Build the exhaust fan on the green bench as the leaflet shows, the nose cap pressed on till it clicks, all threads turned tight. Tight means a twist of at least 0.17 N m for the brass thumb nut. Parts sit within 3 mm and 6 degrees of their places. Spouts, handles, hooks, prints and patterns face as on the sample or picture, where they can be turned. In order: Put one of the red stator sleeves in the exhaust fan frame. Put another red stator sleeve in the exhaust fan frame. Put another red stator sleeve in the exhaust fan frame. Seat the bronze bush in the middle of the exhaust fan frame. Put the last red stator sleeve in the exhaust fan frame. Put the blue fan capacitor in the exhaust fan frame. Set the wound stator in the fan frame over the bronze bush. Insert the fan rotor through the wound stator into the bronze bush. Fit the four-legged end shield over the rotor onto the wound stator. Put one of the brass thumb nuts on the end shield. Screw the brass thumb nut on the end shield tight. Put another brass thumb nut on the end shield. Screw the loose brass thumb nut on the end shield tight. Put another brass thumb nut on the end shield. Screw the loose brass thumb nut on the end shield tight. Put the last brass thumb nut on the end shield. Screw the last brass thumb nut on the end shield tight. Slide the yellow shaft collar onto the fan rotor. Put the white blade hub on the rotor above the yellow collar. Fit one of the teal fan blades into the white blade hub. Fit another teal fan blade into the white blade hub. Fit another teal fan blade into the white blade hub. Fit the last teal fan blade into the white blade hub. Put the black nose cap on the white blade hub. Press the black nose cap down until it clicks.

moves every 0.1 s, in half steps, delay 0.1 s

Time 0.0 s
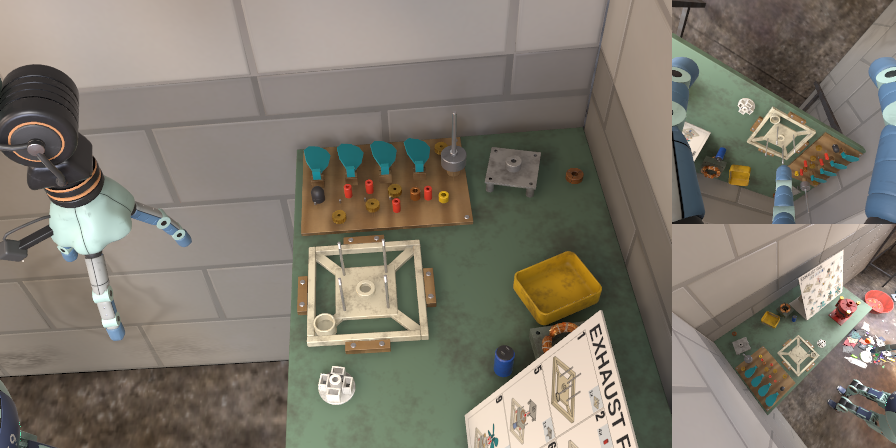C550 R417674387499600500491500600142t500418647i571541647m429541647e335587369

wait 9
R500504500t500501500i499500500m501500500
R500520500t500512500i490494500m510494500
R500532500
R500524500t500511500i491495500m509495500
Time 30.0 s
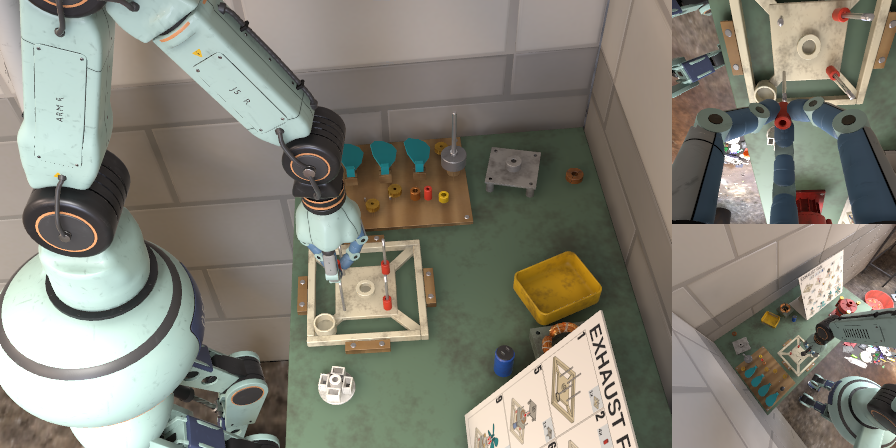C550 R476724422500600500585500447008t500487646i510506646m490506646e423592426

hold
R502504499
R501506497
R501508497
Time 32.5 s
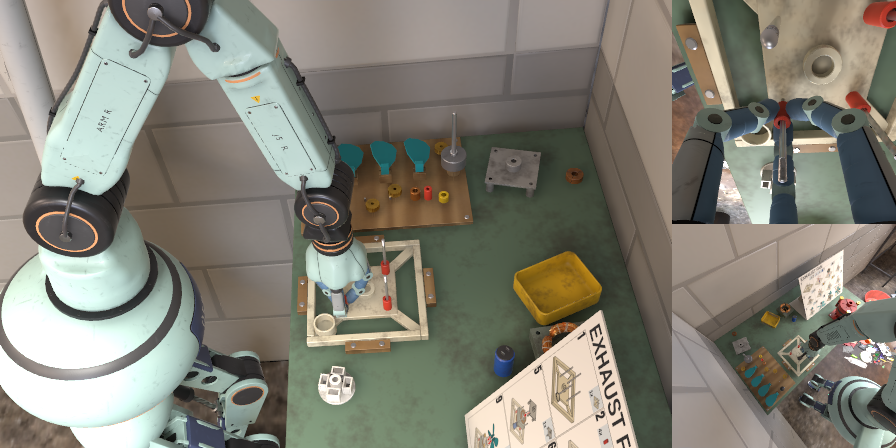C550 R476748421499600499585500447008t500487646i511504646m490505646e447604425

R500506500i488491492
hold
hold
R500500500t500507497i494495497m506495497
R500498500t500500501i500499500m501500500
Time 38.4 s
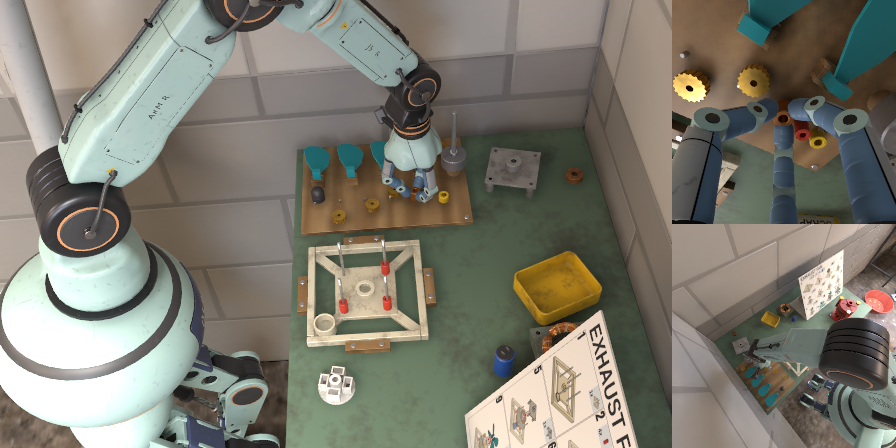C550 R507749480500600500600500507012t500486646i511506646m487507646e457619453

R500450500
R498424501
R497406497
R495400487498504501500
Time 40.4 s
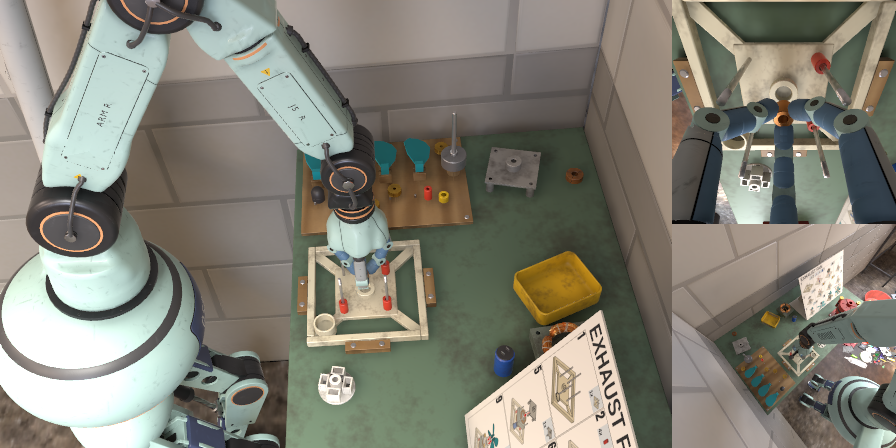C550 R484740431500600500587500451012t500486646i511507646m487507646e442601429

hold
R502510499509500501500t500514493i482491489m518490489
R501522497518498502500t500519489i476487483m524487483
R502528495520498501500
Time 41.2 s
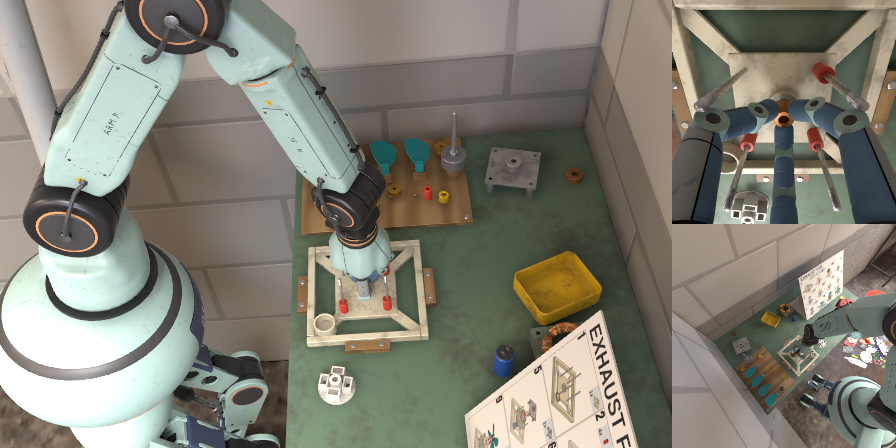C550 R485746430499599516588508453011t500487646i511507646m487507646e449605425

R500502494
R500502494
R500502494
R500504496494500500500
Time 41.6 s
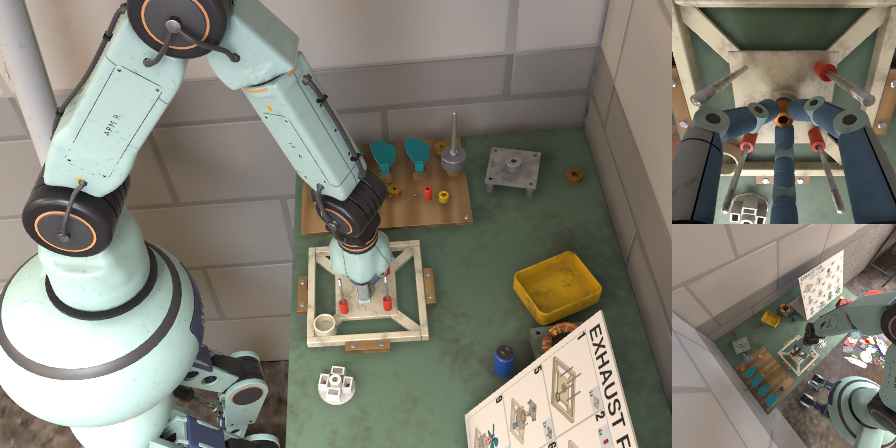C550 R485746430499599517588509453011t500487646i511505645m488508646e449605424

R500506500487500499500
R500508504483500500500i474490483m523485482
R500510506483500500500
R500512506482500498500
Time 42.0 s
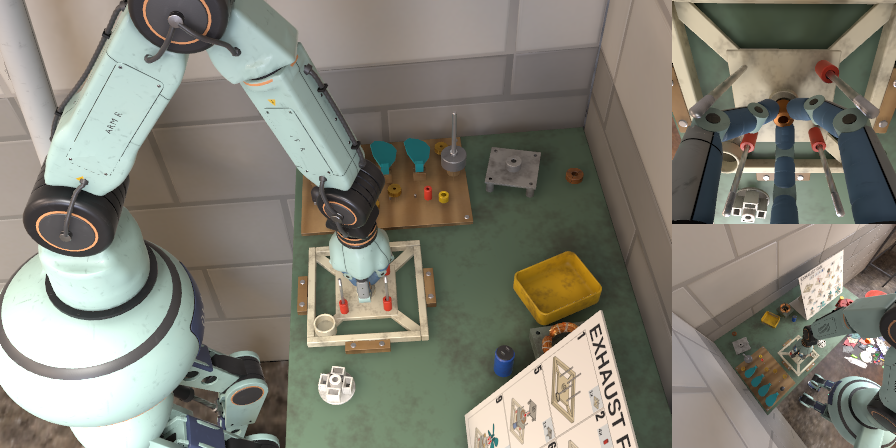C550 R485747430499600508588505452011t500487646i511505645m489508645e449605427

R500512506487500499500
R500510504491500499500
hold
hold
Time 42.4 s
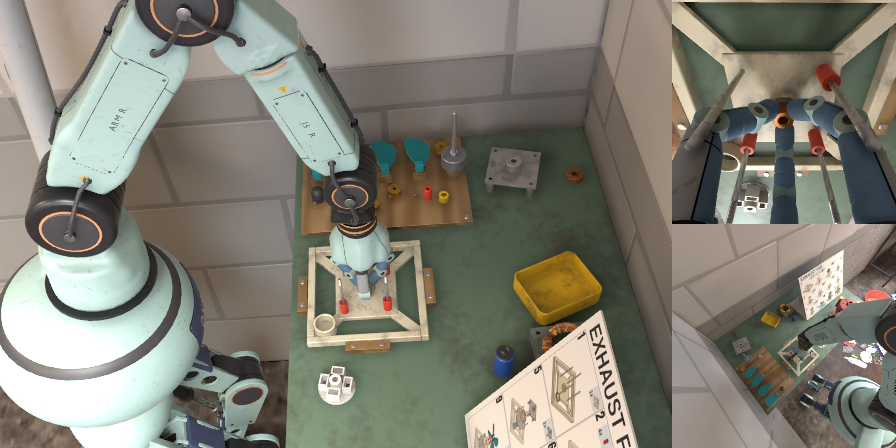C550 R485748431500600500588500452011t500487645i511505645m488508645e449606430

R500506500i474491484m523484483
Rt500514492i480492488m518487488
R500502500t500505498i493498497m506495497
R500500500t500499500i501500500m499501500
R500500500t500497500i502501500m498502500
R501498502
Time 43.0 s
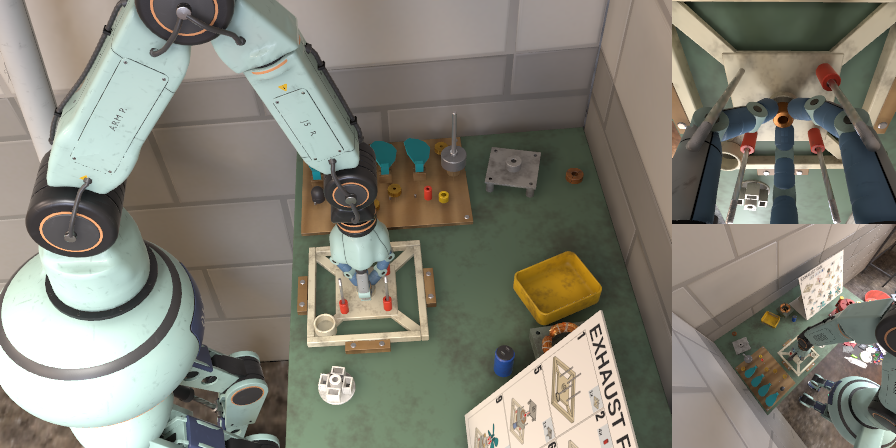C550 R485748431500600499588500452015t500484646i513506646m486509645e449606430

R501496502m499500500
R500494500
R500484500i501500500
R500476500
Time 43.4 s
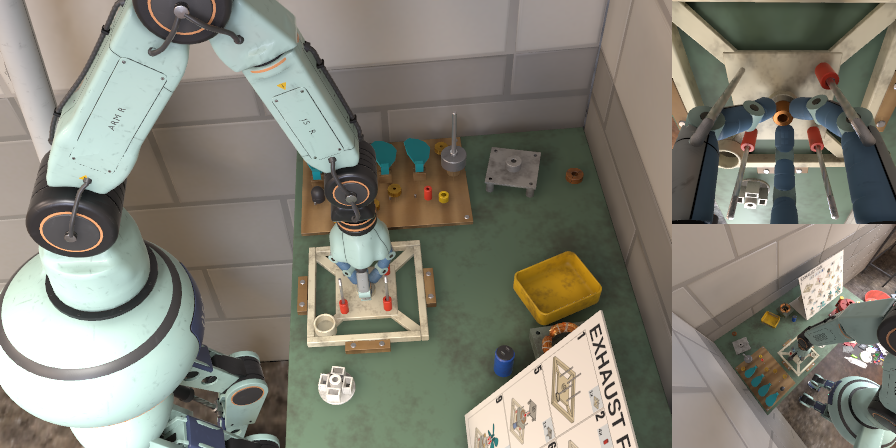C550 R485746431500600499588500452017t500483646i513507646m485509645e447604430

R498482501m501499500
hold
hold
hold
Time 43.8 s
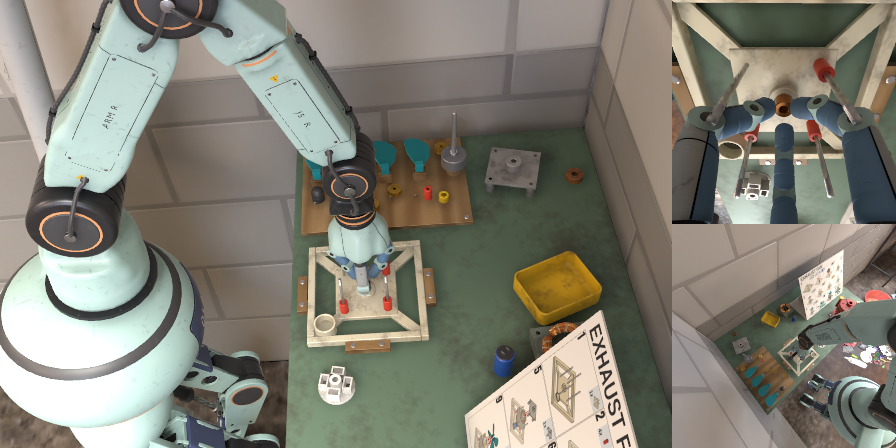C550 R485744431500600499588500452016t500483646i514507646m486508645e445603430

R500500500t500503501i497499501m502499501
hold
Rt500503501m502498501
Rt500504500i496498500m504498500
R499498498t500505500i496497500m504497500
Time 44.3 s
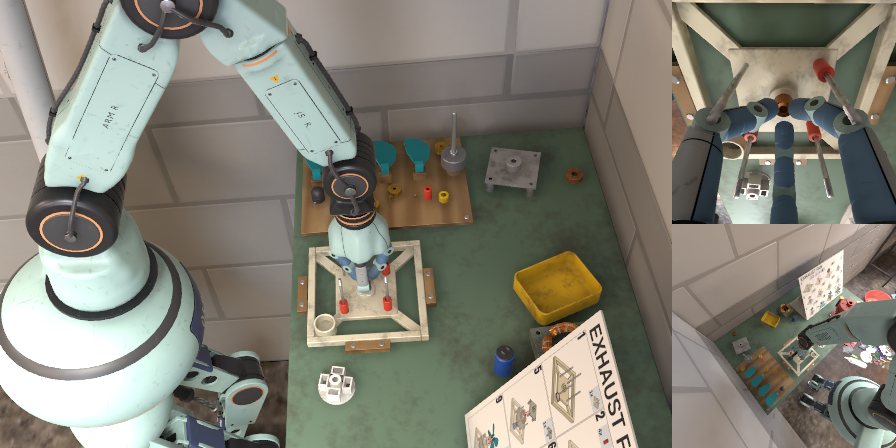C550 R485744431500600499588500452011t500486647i511506647m488507647e445603430

Rt500505500i496497500m504497500
Rt500505500i495497500m504497500
Rt500505500i495498500m504498500
R502506499502500499500t500505500m505498500
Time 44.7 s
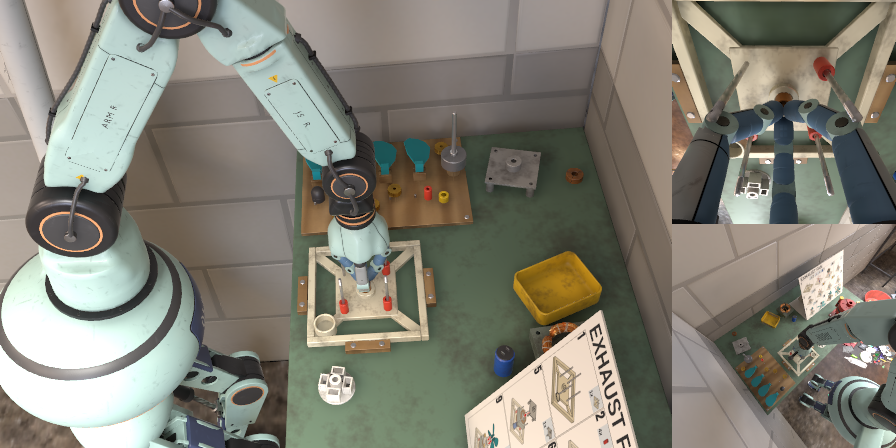C550 R485743430500600499588500452001t500492647i507504647m492504647e445603430

R502512499t500506497i492496495m507496496
R500514500t500514492i481489487m518490488
R499518498t500522486i473484478m526485479
R499522498t500522486i472484478m527485479
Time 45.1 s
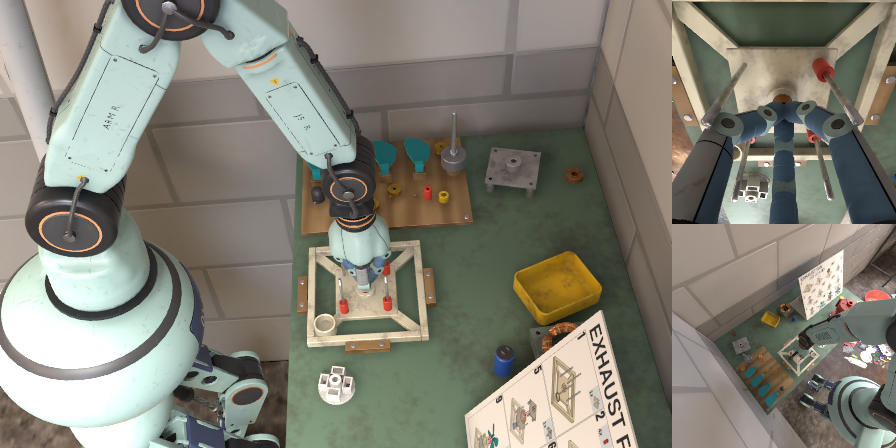C550 R485745431500600500588500452000t500494647i505504647m494504647e446604429

R499526498t500522486m527485479
R498528501
R498532501
R500534500
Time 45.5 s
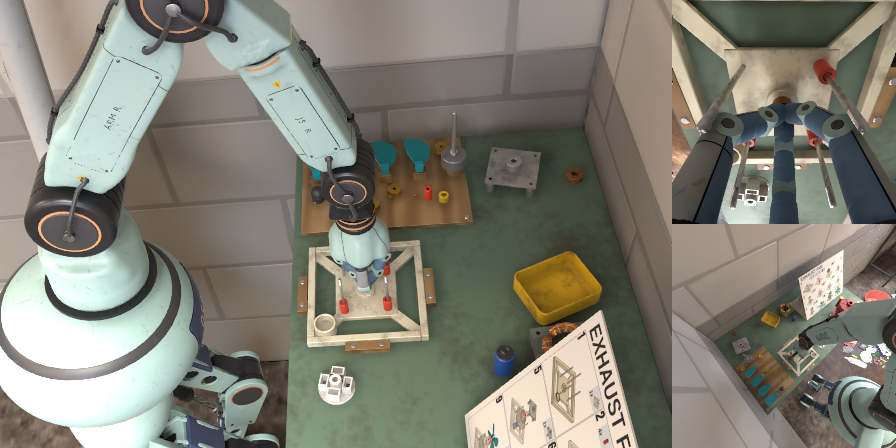C550 R485746430501600500588499452000t500495646i505504646m494503646e447604429

hold
R500526500
R500518500
R498510501
R498504501
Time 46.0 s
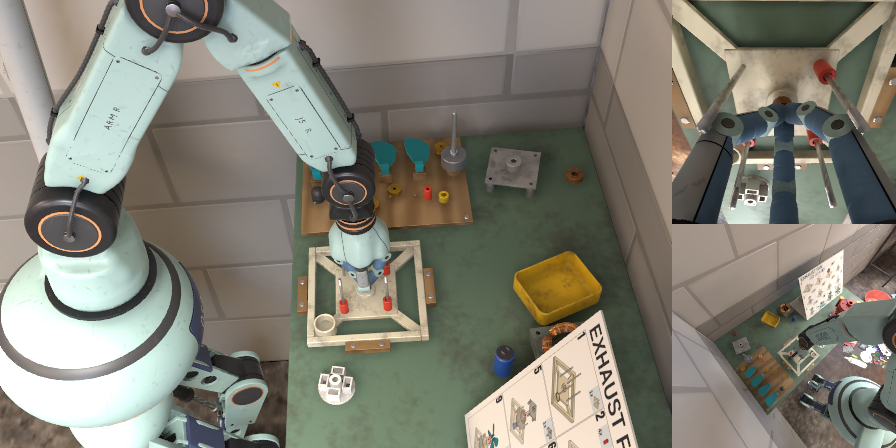C550 R485746430500600500588500452000t500495646i505504646m494503646e447604429

hold
R500504500
Ri473483478
hold
R500500500i474484478m526485479
R498484501t500513491i482489485m518490486
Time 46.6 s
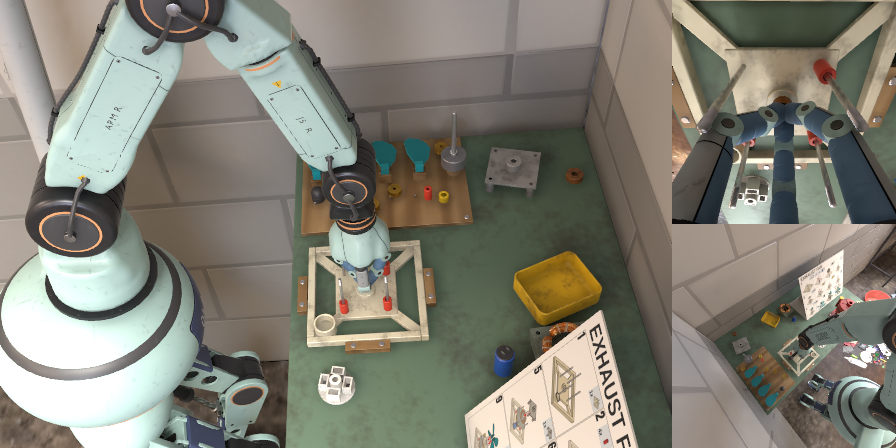C550 R485745430500600500588500452000t500494646i505503647m494503646e447604429

R498460501t500498497i499498495m502499495
R500430500t500487500i511506500m490506500
R500410500t500486501i512507501m488507501
R506406510
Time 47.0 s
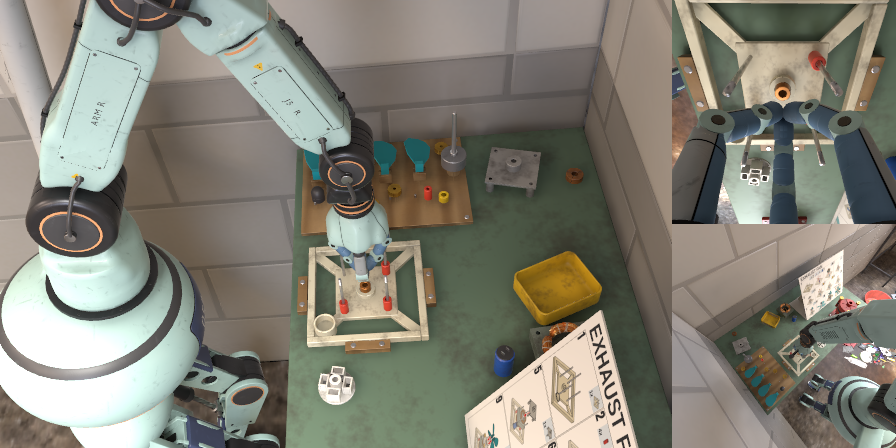C550 R485731430501600500588500452013t500485646i512507646m488507645e435597429

R514414525i506504501
R529440553t500499500i502501500m498501500
R544466575
R551482587
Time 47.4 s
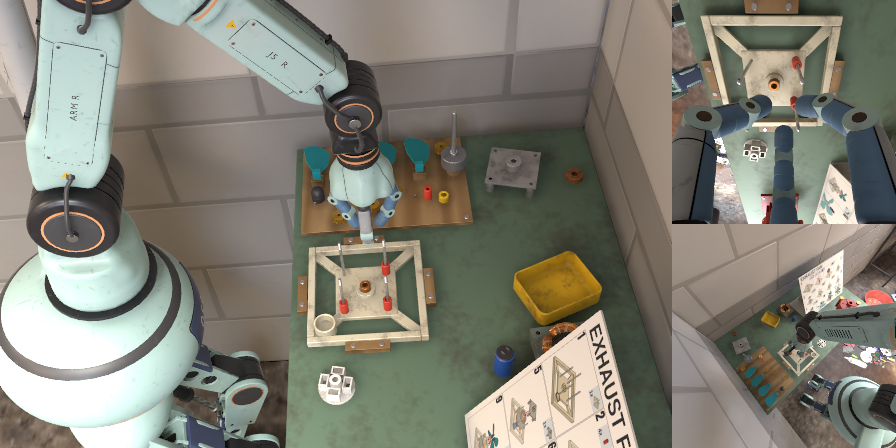C550 R491717441500600500588500452024t500480647i517510647m483510647e429594431

R552488589
R553494591
R551498587
R552504589
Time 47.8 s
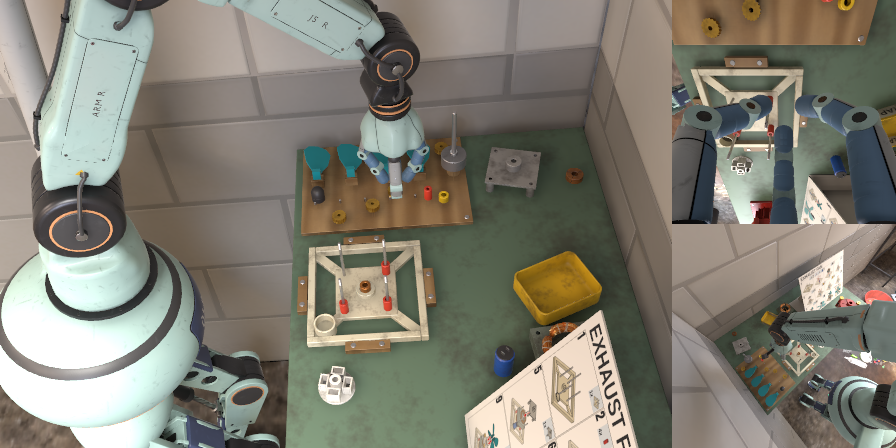C550 R502716461500600499588500452024t500480647i517510647m483510646e437599438

R551512587
R545532577
R535552562
R520574535502502499500
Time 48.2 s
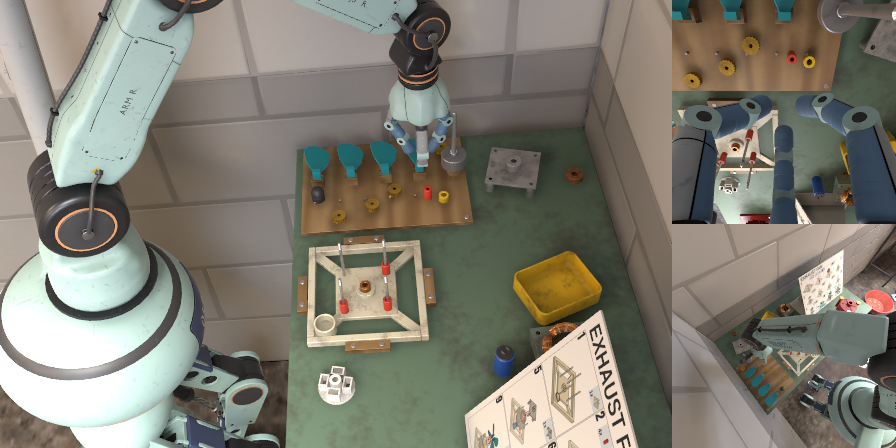C550 R512722477500600499588500452024t500480647i517510647m483510646e448609447

R506586510
R502574499
R499552498
R499526498
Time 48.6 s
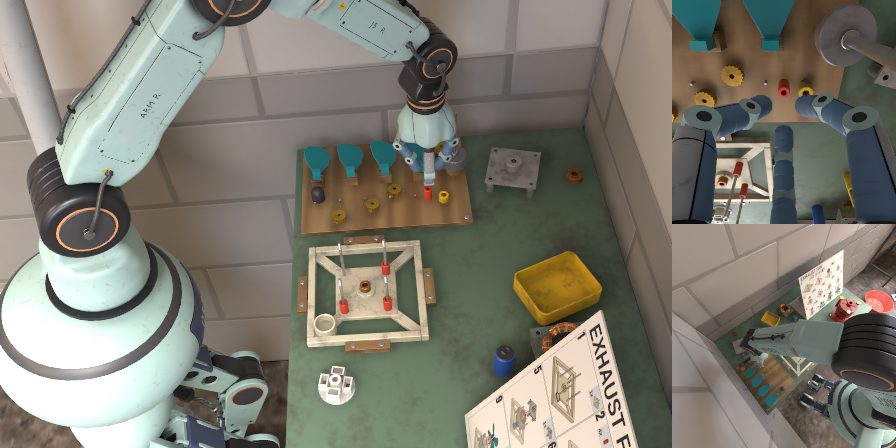C550 R513738479500600500587500451024t500480647i517510647m483510646e455616451

R499508498
hold
hold
R500518500500492500500
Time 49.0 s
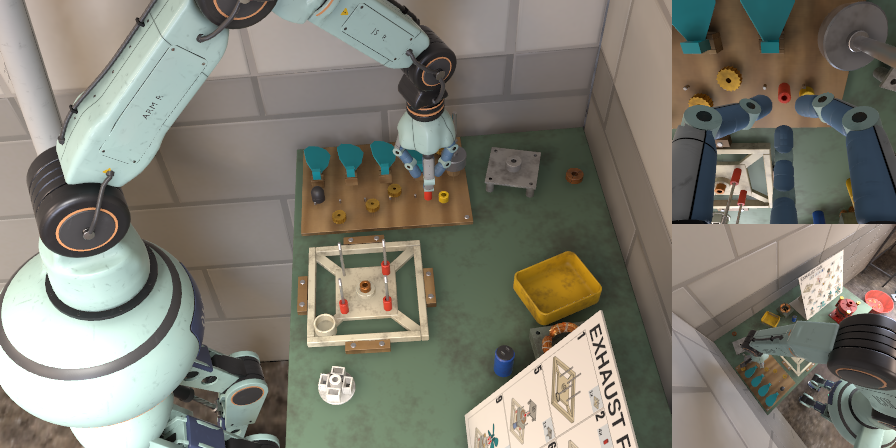C550 R513739479500600500587500451024t500480647i517510647m483510646e455616451

R501536502500488500500
R503542501500492500500
R500536500
R500520500
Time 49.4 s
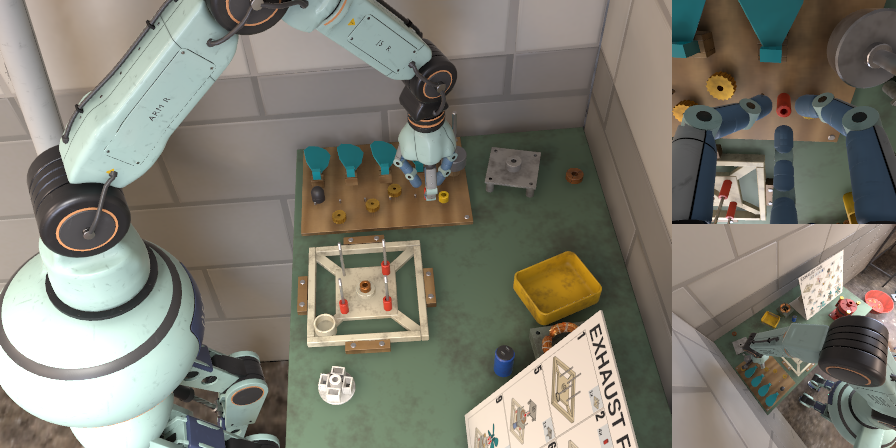C550 R513746479500600500590500456024t500480647i517510647m483510646e459621452

hold
hold
Rt500505500i496497500m504498500
hold
Rt500505500i495497500m504498500
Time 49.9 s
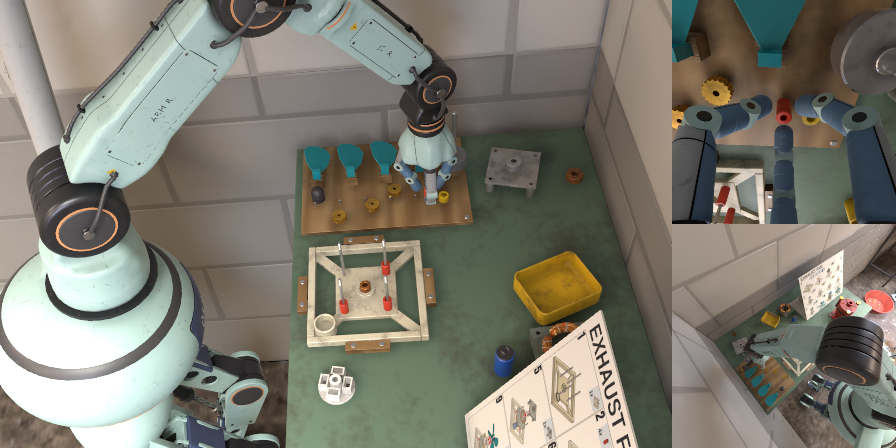C550 R513747479500600500590500456021t500482647i516509647m484509647e459621452

Rt500505500i495498500m504498500
Rt500505500i495498500m504498500
Rt500505500i495497500m504498500
Rt500501499i498498499m501499499
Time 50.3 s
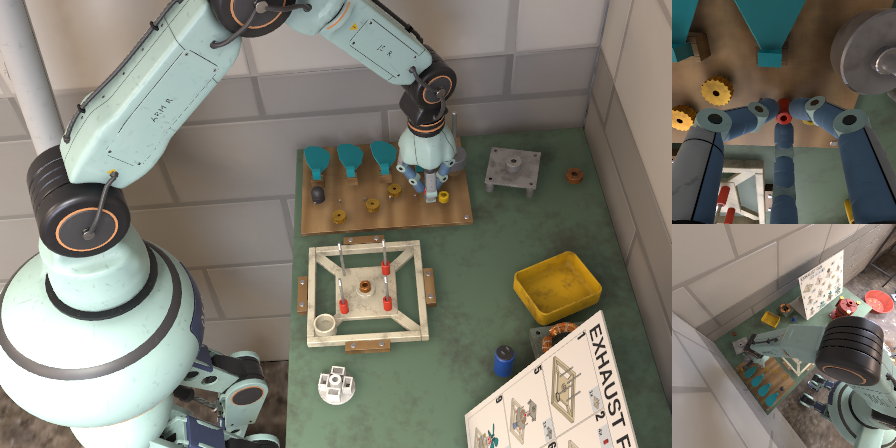C550 R513747479500600500590500456011t500487647i511507647m488507647e459621452

Rt500506497i492495495m507495496
Rt500510494i486492491m513492492
Rt500514493i483490489m517491490
Rt500513493i485490490
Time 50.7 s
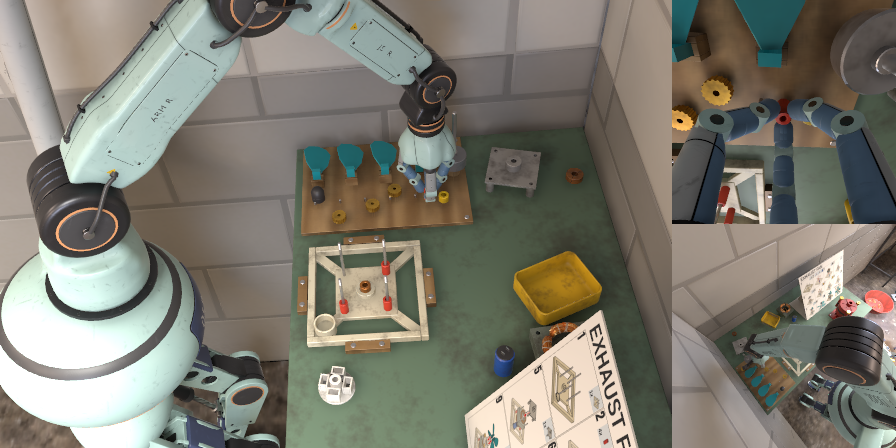C550 R513747479500600500590500456009t500488647i510506647m488506646e459621452

hold
Rm515491491
hold
hold
R500480500
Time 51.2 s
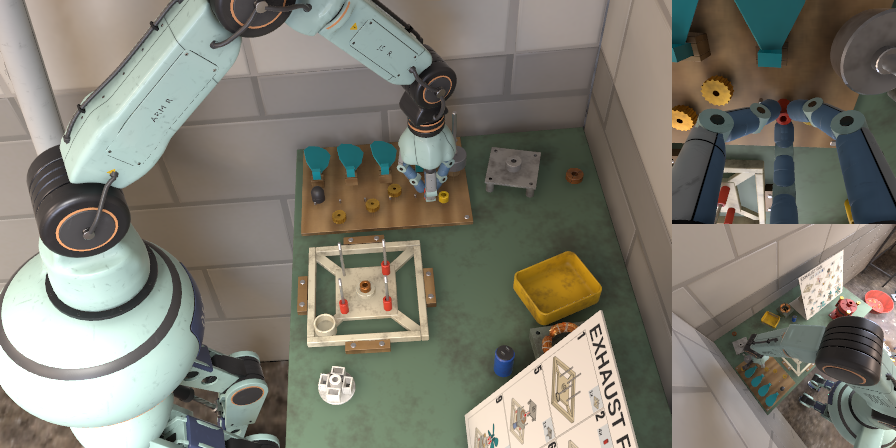C550 R513747479500600500590500456008t500488646i510506646m489506646e459621452

R500456500
R497430499
R497412499
R499402498
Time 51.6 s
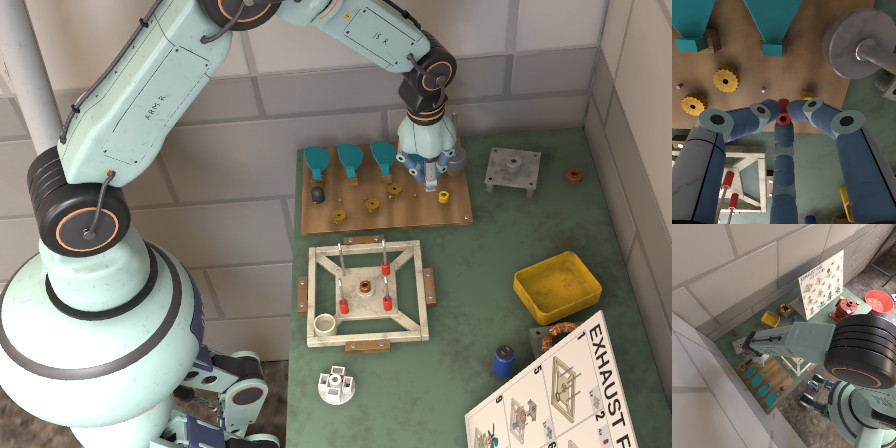C550 R513736479500600500590500456008t500488646i510506646m489506646e453613449

R493404492500504500500
R471426470500516500500
R452454448500528500500
R445476440499534503500
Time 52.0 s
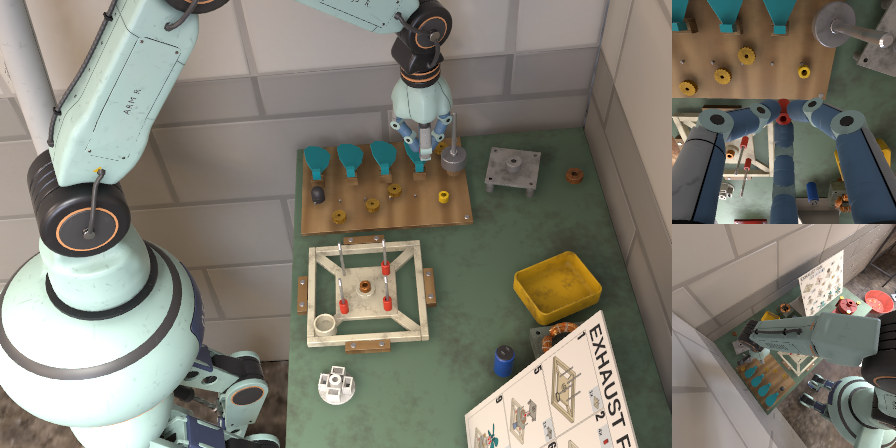C550 R509718474501600500586499449008t500488646i510506646m489506646e442603443

R445486442499536503500
R449494445498536501500
R451496446500536500500
R452500448501534502500
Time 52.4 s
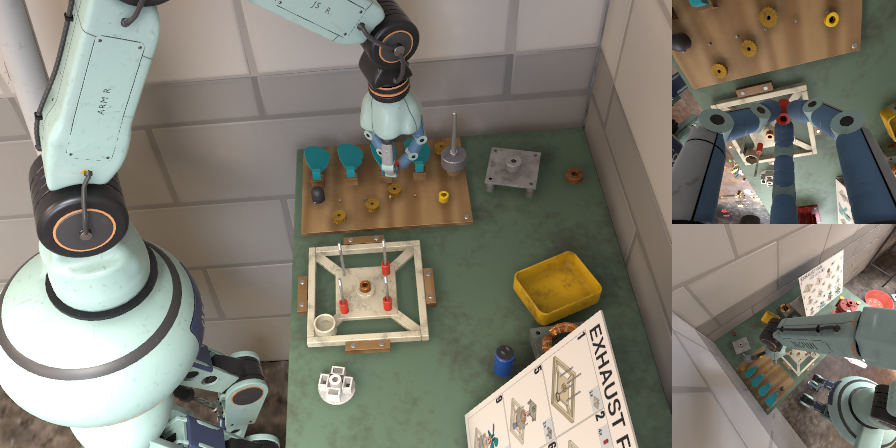C550 R497715462501600500569500428008t500488646i510506646m489506646e432596437

R452502448499534503500
R449504447498534501500
R449508445498534501500
R446512444500534500500
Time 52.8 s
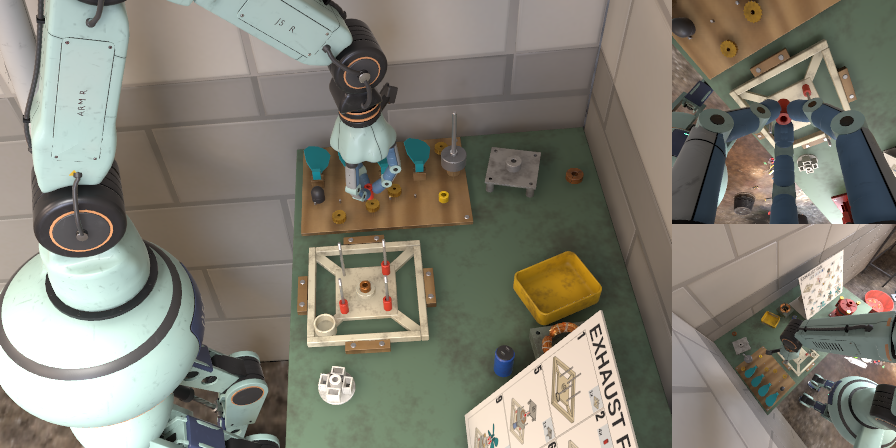C550 R486716450500600500548500412008t500488646i510506646m489506646e424592432

R448518443500532500500
R462526457498522501500
R478530476499514503500i486489490
R492520490
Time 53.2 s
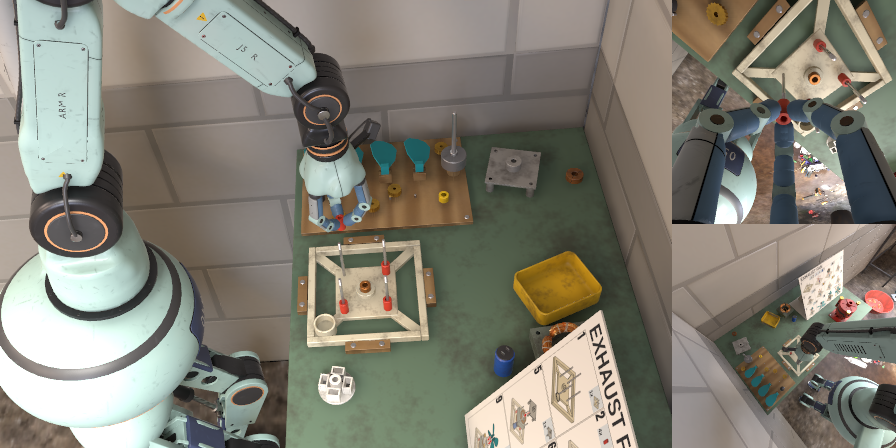C550 R476720440500600500529500404008t500488646i510506646m489506646e421591430

hold
R500500500
hold
hold
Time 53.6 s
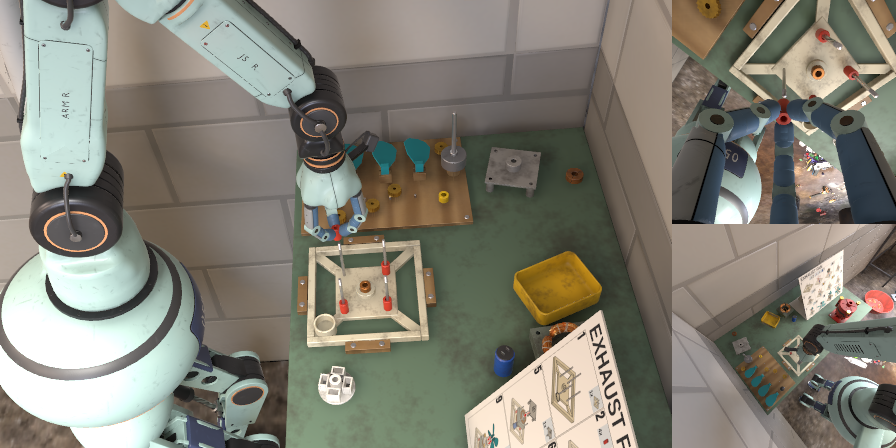C550 R476722439499600500527500404008t500488646i510506646m489506646e422591430

R503504501
R503508501499500498500
R503510501
R502510499
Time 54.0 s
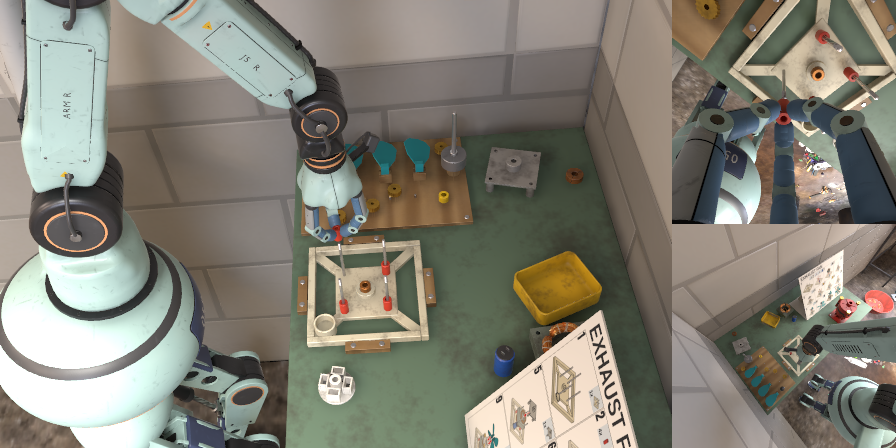C550 R476723439500600500528500404008t500488646i510506646m489506646e423592430

R502508499
R500508500
R500508500
R500508500
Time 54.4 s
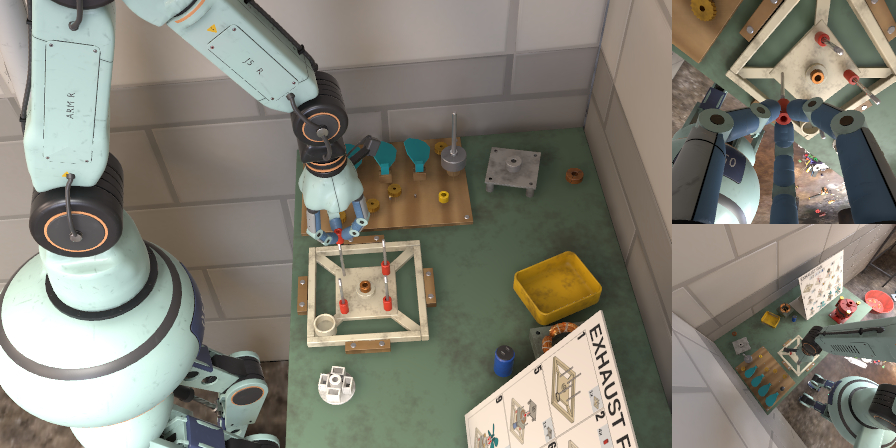C550 R476725439500600499527499404008t500488646i510506646m489506646e425592430

R500508500
R500508500
hold
R500502500
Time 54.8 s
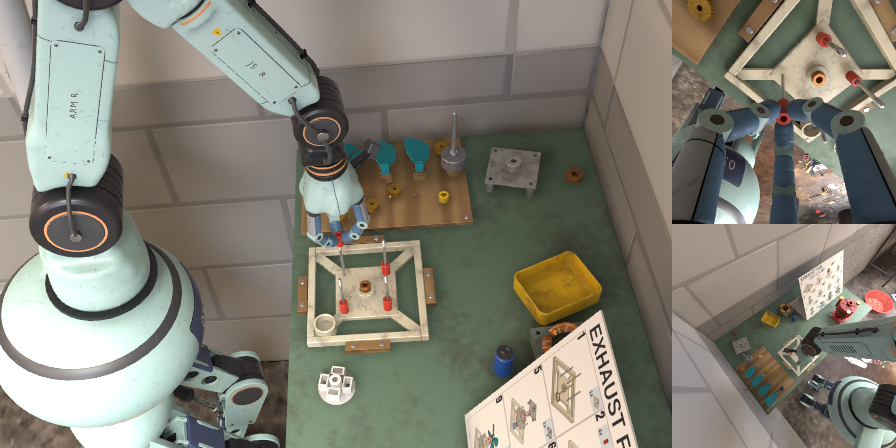C550 R476727439500600499527499404008t500488646i510506646m489506646e426593431

hold
hold
R500518500
R500536500
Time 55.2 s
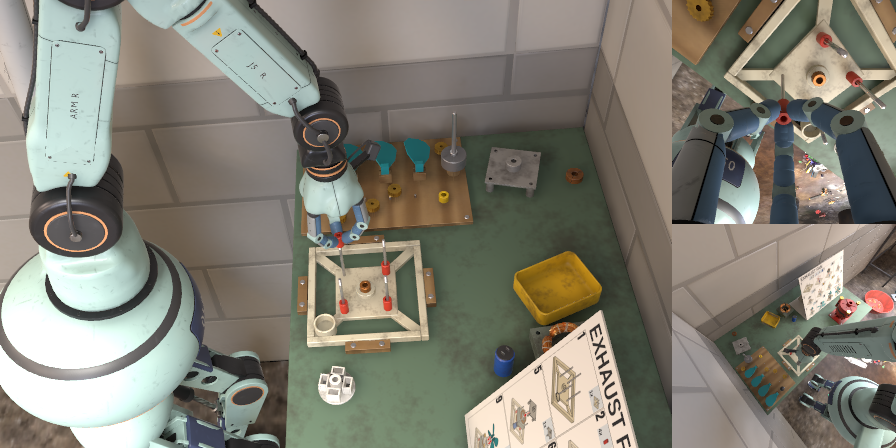C550 R476727439500600499527499404008t500488646i510506646m489506646e427594431

R500548500
R500554500
R500556500
R500554500m514490491
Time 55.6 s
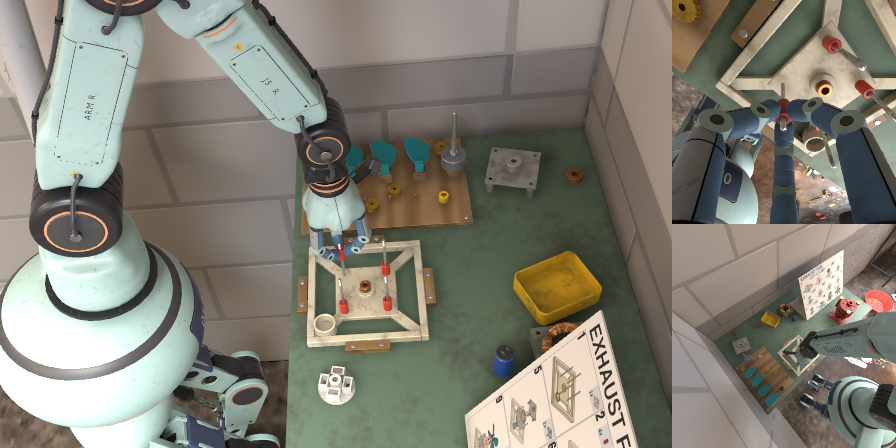C550 R476738439500600499527499404008t500488646i510506646m489506646e438599433

R500546500
R500534500
R500518500
hold
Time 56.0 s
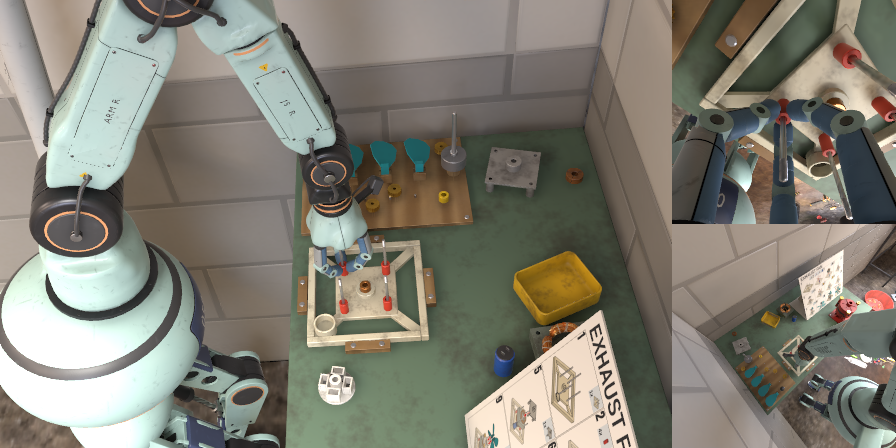C550 R476747439500600499527499404008t500488646i510506646m489506646e445603434

hold
R500498500t500510495i490492493m511493493
Rt500503498i496497498m504498498
R500498500t500499500i501501500m499501500
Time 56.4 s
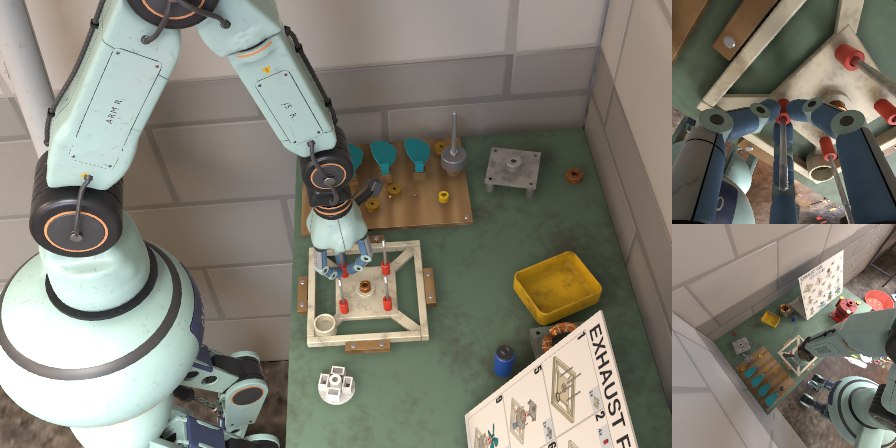C550 R476747439500600499527499404009t500487647i510506646m489506646e444603434

Rt500497500i503502500m497502500
Rt500495500i504502500m496502500
Rt500493500i507504500m494504500
Rt500495500i505503500m496503500
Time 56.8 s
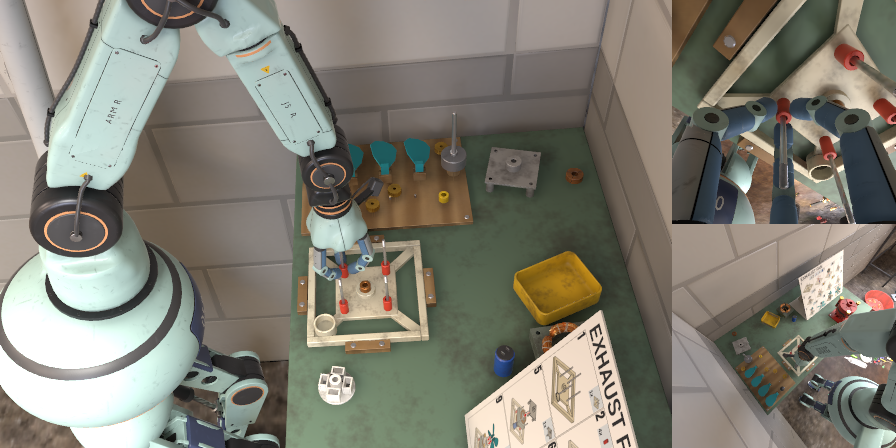C550 R476747439500600499527499404018t500482647i514508647m485508646e444603434

Rt500498500m498502500
R500498500
R500484500
R500466500
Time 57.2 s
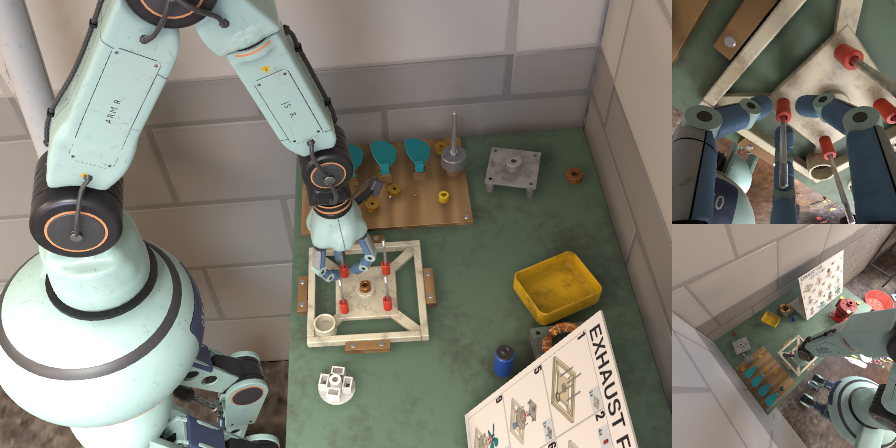C550 R476745439500600499527499404024t500480647i517510646m483510646e443602434

R500446500
R500430500
R500428500
R500440500
